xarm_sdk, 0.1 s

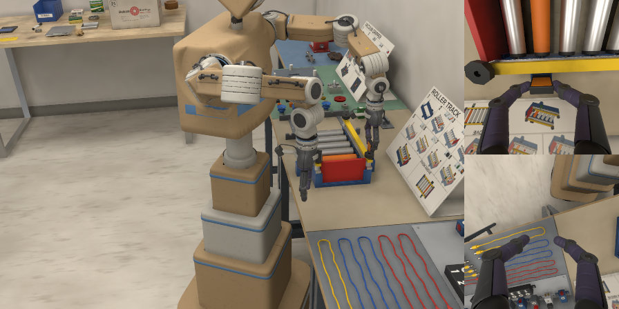R 339 -331 186, 0 0 -100, -9 100 0, 40, tips 0 -29 146, 0 28 146. L 456 140 102, 0 1 -100, -43 90 0, 31, tips 0 24 145, 0 -24 146. Base. Camera 622 -1476 995, -35 79 -50, 93 37 -5
right.set_servo_cartesian([339.0, -330.8, 185.7, 180.0, 0.2, -174.6])
right.set_gripper_position(272)
right.move_thumb(0.0, -28.6, 145.9)
right.move_index(0.0, 28.3, 146.1)
left.set_servo_cartesian([456.0, 140.3, 101.6, 179.8, 0.3, -154.4])
left.set_gripper_position(210)
left.move_thumb(0.0, 24.1, 145.2)
left.move_index(0.0, -23.7, 146.2)
base.move(0.0, 0.0, 0.0)

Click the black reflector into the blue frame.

right.set_servo_cartesian([339.0, -330.9, 185.7, 180.0, 0.2, -174.6])
right.set_gripper_position(273)
right.move_thumb(0.0, -28.3, 145.8)
right.move_index(0.0, 27.6, 146.0)
left.set_servo_cartesian([455.9, 140.0, 100.0, 179.8, 0.3, -154.4])
left.set_gripper_position(112)
left.move_thumb(0.0, -0.8, 135.0)
left.move_index(0.0, 15.2, 127.2)
base.move(0.0, -0.2, 0.0)
